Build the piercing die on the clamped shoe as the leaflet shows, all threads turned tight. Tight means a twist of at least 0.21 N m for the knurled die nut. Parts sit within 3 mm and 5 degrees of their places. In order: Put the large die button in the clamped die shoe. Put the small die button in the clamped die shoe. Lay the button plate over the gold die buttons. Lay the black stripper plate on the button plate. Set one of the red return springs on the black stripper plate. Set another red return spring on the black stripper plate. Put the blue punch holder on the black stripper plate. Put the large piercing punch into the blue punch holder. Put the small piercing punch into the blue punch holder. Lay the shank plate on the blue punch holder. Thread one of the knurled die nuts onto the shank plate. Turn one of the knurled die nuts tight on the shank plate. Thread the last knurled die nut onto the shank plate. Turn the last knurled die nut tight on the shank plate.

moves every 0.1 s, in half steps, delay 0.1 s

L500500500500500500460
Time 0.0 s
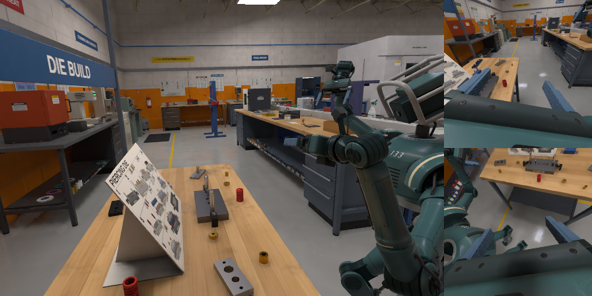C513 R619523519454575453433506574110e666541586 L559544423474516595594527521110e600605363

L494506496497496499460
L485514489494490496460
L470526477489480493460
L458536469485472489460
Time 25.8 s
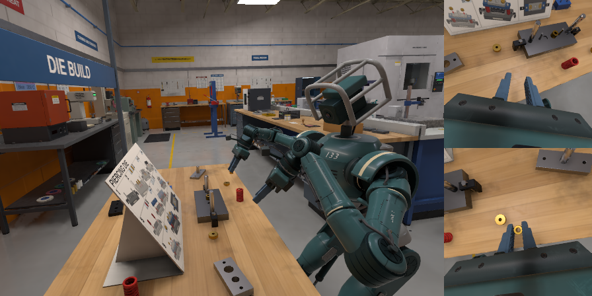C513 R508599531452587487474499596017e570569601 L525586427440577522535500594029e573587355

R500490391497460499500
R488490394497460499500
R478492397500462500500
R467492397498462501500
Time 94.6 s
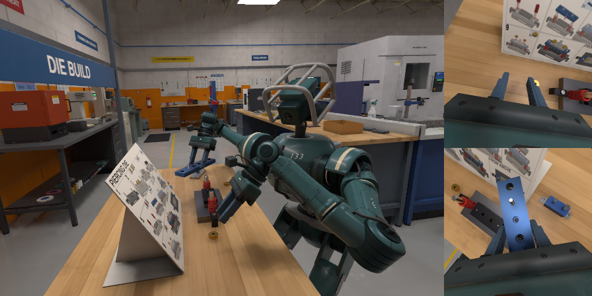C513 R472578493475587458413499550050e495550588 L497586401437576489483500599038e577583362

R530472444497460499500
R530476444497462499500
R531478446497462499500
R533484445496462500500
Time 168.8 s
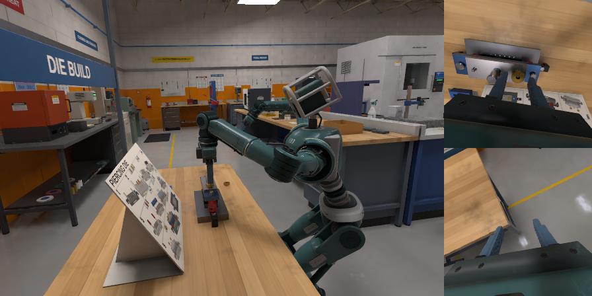C513 R523569631436577506509500600062e628534654 L488578459500600501514501401043e542554416

L510454509500462500500
L514460514500462500500e501474508
L519466521500460500500e507472506
L527476526500460500500e506478504
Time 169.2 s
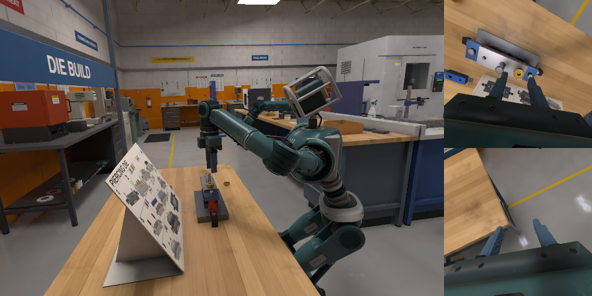C513 R523569631436577506509500600062e628533654 L490570462500600501541501409043e542549418

L530488529500462500500e505488502
L533498530500462500500e504492500
L534506532500462500500
L531510531502462499500
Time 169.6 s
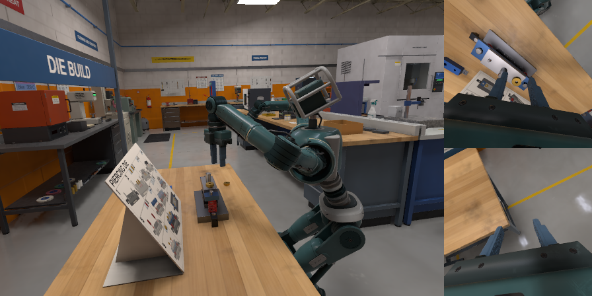C513 R523569631436577506509500600062e628533654 L497569468499600500565500424043e543547418

L531516531502460499500
L530518529502460499500
L530520529500462500500
L528522530500462500500
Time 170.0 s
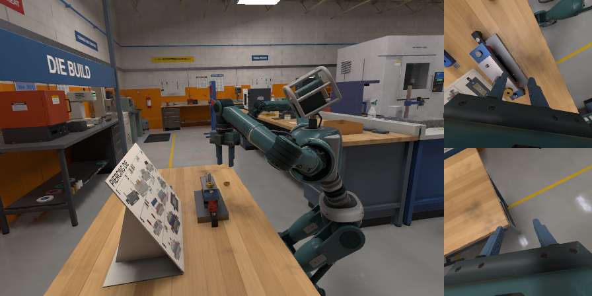C513 R524569631436577506509500600062e628533654 L503572475499600500583501445043e543547418

L527522532500460500500
L525522533502460499500e501490504
L523522534502462499500
L522522535502462499500
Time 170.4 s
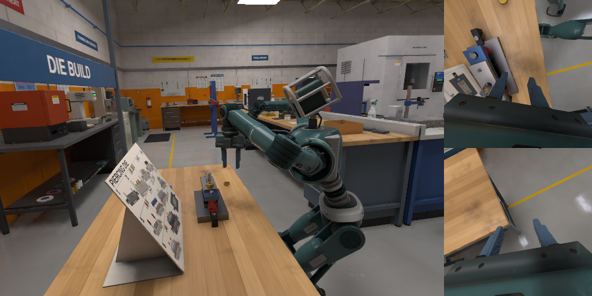C513 R524569631436577506509500600062e628534654 L509577482499600500596501471043e543546418

L518524536500462500500
L513526536500462500500
L512524536502460499500
L508524538502460499500
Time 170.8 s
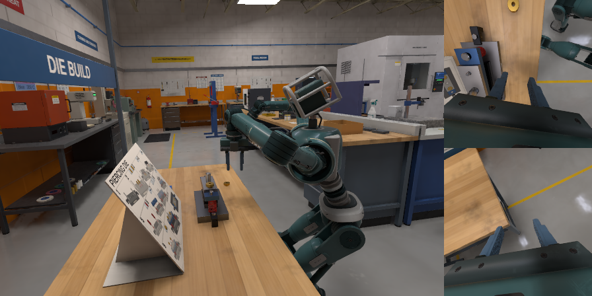C513 R523569631436577506509500600062e628534654 L512582489499600500600501498043e541543421

L507524540500462500500e486478525
L502524540500462500500e485476527
L500522539500462500500e483480528
L495524538502462499500e481484529
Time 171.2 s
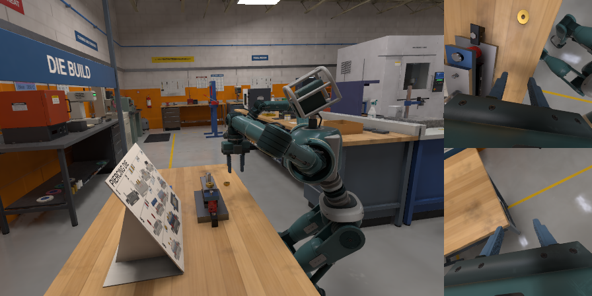C513 R524569631436577506509500600062e628533654 L512587498500600499596501526043e537539427

L493524539502462499500e482484530
L491522540500460500500
L489522538500460500500
L487522539501462502500
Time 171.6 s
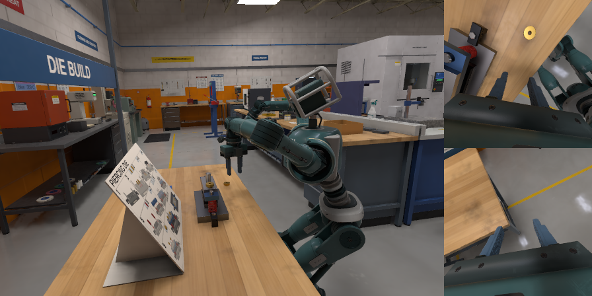C513 R524569631436577506509500600062e628533654 L511592506500600499585500552043e533536434

L484522538501462502500
L484522538500462500500
L484522538502462499500
L484522538502460499500e485486540
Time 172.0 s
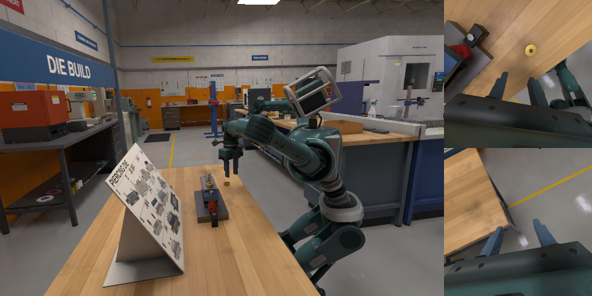C513 R523569631436577506509500600062e628533654 L507597514500600499567500574043e528534442

L486522537501462502500
L484520538501462502500
L484520536500462500500
L487518528500468500500
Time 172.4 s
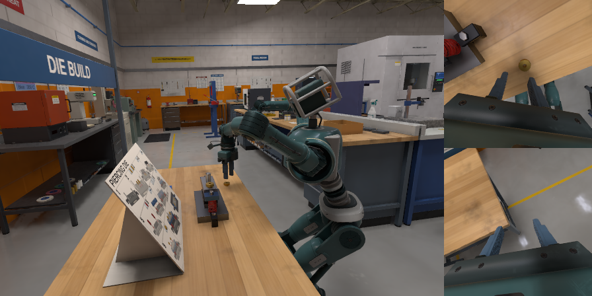C513 R524569631436577506509500600062e628533654 L504601522500600500544500590043e525531451

L491514522500478500500
L496506512501488502500
hold
hold
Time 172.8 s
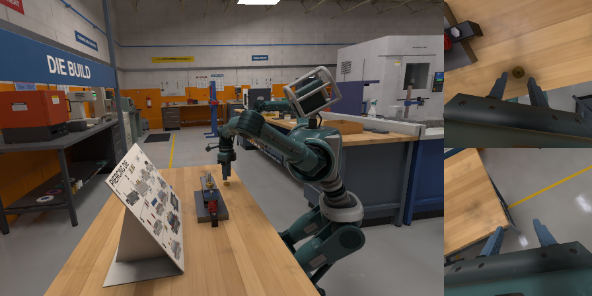C513 R523569631436577506509500600062e628533654 L503603525500600499534501594043e524531455

hold
L498510501502502499505
L498522501
L498534501
L500536500
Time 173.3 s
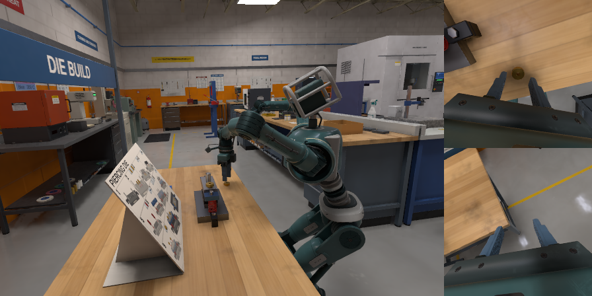C513 R523569631436577506509500600062e628533654 L503606525500600500535500594048e523533455

L500530500
L500522500
L501512502
hold
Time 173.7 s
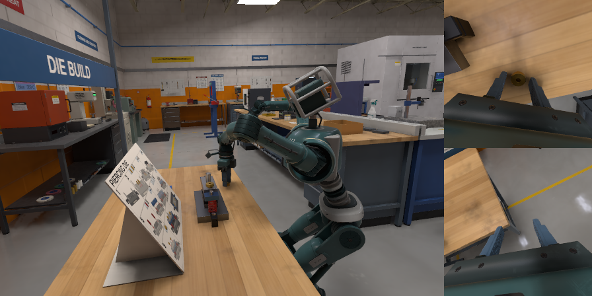C513 R523569631436577506509500600062e628533654 L503612525500600500535500594048e521535455

hold
hold
L500500500500500500460
L500500500500500500460
L500500500500500500460
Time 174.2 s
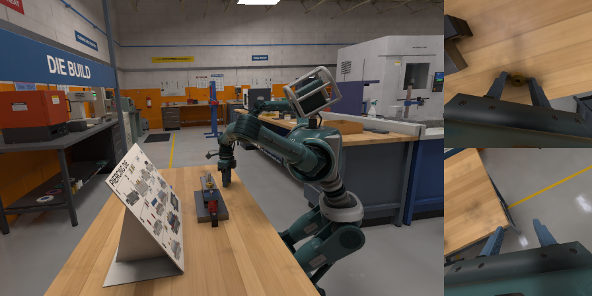C513 R523569631436577506509500600062e628533654 L503612525500600500535500594043e521535455

L500500500500500500461
hold
hold
hold
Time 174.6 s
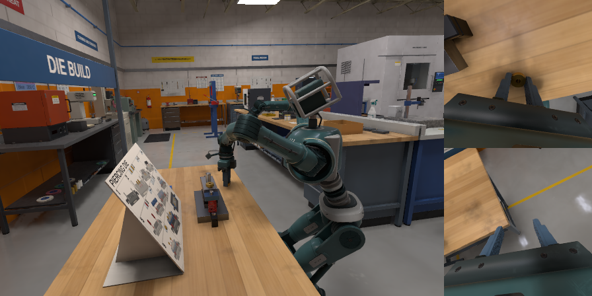C513 R523569631436577506509500600062e628533654 L503612525500600500535500594028e521535455

hold
L499486498
L499468498500496500500
L496442495500486500500e521474492
L493422488500474500500e529466487
L486414473500468500500e532468477
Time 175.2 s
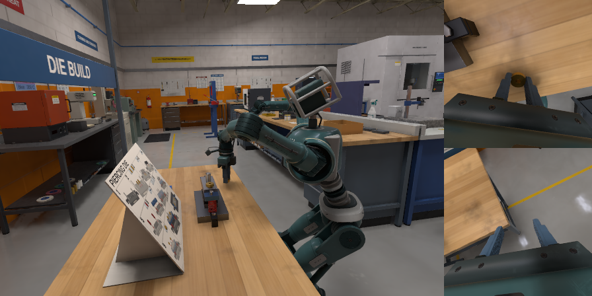C513 R523569631436577506509500600062e628534654 L502604524500600500529500596028e525530453

L481418460500466500500
L472430444499466498500
L468442433499464498500
L465456424498464501500
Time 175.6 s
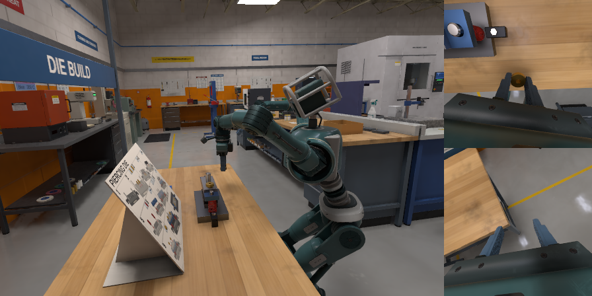C513 R524569631436577506509500600062e628533654 L498587515500600501504499600028e531527445

L463466420498466501500e516520451
L461474419498466501500e512526453
L459480415500466500500e514522458
L460488417498468501500
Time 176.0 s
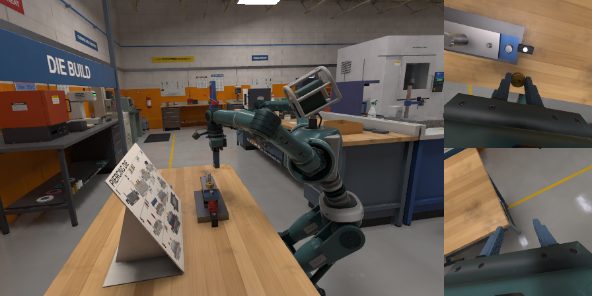C513 R523569631436577506509500600062e628534654 L490580498500600500479500598028e535531436

L465496424498470501500
L473508446498476501500
L487516471500484500500
L494514489
